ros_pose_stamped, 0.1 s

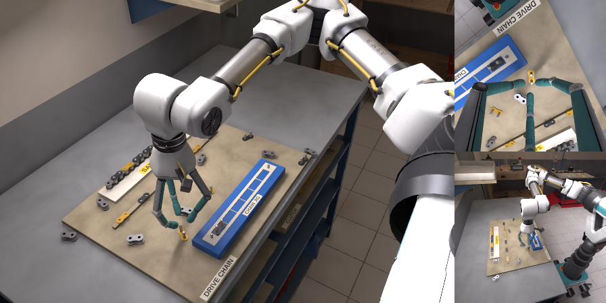R 487 -67 60, 1 1 -100, 90 45 1, 24, tips 0 -18 199, 16 9 200, -16 9 200. Base. Camera 104 314 694, 43 -63 -65, -84 -54 -3
pose: {position: {x: 0.4871, y: -0.0674, z: 0.0598}, orientation: {x: -0.527, y: -0.850, z: -0.006, w: 0.000}}
gripper: {position: 0.0236}
thumb: {thumb_x: 0.0000, thumb_y: -0.0180, thumb_z: 0.1993}
index: {index_x: 0.0159, index_y: 0.0090, index_z: 0.1998}
middle: {middle_x: -0.0159, middle_y: 0.0090, middle_z: 0.1997}
base: {forward: 0.0000, left: 0.0000, turn_left: 0.000}

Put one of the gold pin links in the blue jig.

pose: {position: {x: 0.4921, y: -0.0643, z: 0.0527}, orientation: {x: -0.500, y: -0.866, z: -0.008, w: -0.002}}
gripper: {position: 0.0239}
index: {index_x: 0.0166, index_y: 0.0094, index_z: 0.1997}
middle: {middle_x: -0.0155, middle_y: 0.0094, middle_z: 0.1996}
base: {forward: 0.0000, left: 0.0001, turn_left: 0.000}
